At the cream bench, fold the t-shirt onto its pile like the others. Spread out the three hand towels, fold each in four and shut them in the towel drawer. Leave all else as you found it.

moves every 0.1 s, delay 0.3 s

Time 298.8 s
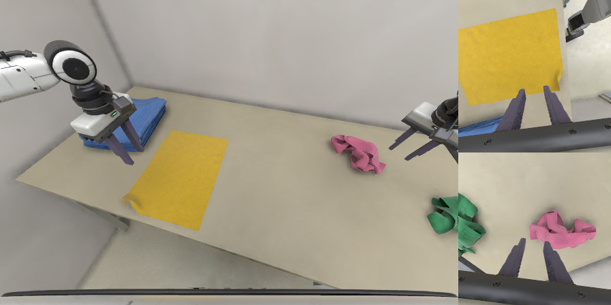C550 R641611344522596518454494589039e629531259 L426601332500600500472500404040e376533276 E500550

R510509506501517502500
R510510506501517502500
R509511505500518502500
R508513505500518502500e488504520
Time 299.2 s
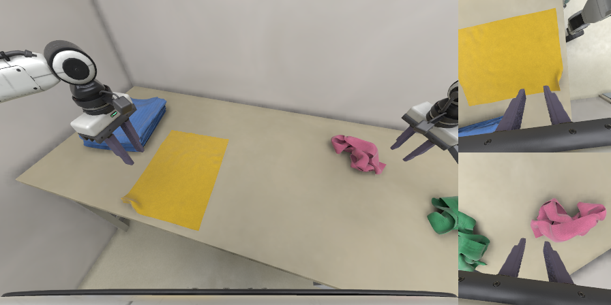C550 R646615347524596513480492598039e626533265 L426601332500600500472500404040e376533276 E500550

R508515505500517501500e487506521
R508517505500517501500e485510522
R508520505500517502500
R507520505500516502500
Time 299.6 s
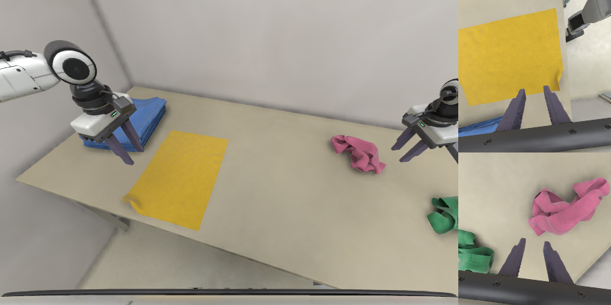C550 R649620349523597507505492600039e621535274 L426601332500600500472500404040e376533276 E500550

R503512503500510501500
R501504501
R501500500500500499500
hold
